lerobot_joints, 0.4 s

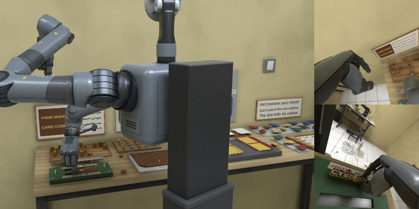R joints 78 10 -84 69 121 -64 -79, 423 176 38, -5 3 -100, -77 64 5, 5, tips 17 31 123, 25 61 125, 6 45 63, -14 43 57. L joints 62 69 -28 119 69 -97 54, 570 207 414, 0 0 -100, -100 0 0, 13, tips 17 -26 123, 25 -67 125, 6 -44 75, -13 -40 67. Torso joints 717. Base. Camera -787 705 578, 77 -61 -21, -62 -78 0
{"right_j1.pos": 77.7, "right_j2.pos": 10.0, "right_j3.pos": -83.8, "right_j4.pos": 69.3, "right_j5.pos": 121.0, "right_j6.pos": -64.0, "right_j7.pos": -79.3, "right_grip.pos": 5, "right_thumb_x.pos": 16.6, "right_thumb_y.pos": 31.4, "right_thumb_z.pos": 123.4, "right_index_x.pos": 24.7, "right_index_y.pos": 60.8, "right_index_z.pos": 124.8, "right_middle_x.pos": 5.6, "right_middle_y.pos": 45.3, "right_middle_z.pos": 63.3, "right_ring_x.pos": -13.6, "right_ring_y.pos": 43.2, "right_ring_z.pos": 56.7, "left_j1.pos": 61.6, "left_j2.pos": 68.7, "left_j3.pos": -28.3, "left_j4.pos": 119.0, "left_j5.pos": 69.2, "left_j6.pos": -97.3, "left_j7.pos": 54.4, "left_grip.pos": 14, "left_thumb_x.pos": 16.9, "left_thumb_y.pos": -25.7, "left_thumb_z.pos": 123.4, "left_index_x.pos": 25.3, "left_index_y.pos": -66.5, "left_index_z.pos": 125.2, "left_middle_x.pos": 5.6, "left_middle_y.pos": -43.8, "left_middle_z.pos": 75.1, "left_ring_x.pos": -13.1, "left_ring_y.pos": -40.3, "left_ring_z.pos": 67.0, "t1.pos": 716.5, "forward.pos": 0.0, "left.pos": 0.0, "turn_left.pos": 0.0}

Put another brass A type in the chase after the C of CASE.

{"right_j1.pos": 79.6, "right_j2.pos": 12.6, "right_j3.pos": -82.2, "right_j4.pos": 73.3, "right_j5.pos": 121.4, "right_j6.pos": -64.5, "right_j7.pos": -76.1, "right_grip.pos": 10, "right_thumb_x.pos": 16.5, "right_thumb_y.pos": 28.4, "right_thumb_z.pos": 123.5, "right_index_x.pos": 24.9, "right_index_y.pos": 64.4, "right_index_z.pos": 125.0, "right_middle_x.pos": 5.6, "right_middle_y.pos": 44.5, "right_middle_z.pos": 63.9, "right_ring_x.pos": -13.5, "right_ring_y.pos": 43.3, "right_ring_z.pos": 56.7, "left_j1.pos": 61.6, "left_j2.pos": 68.7, "left_j3.pos": -28.2, "left_j4.pos": 119.0, "left_j5.pos": 69.2, "left_j6.pos": -97.3, "left_j7.pos": 54.4, "left_grip.pos": 13, "left_thumb_x.pos": 17.2, "left_thumb_y.pos": -26.2, "left_thumb_z.pos": 123.4, "left_index_x.pos": 25.9, "left_index_y.pos": -66.8, "left_index_z.pos": 125.2, "left_middle_x.pos": 5.6, "left_middle_y.pos": -43.8, "left_middle_z.pos": 75.4, "left_ring_x.pos": -12.9, "left_ring_y.pos": -40.4, "left_ring_z.pos": 66.8, "t1.pos": 716.6, "forward.pos": 0.0, "left.pos": 0.0, "turn_left.pos": 0.0}
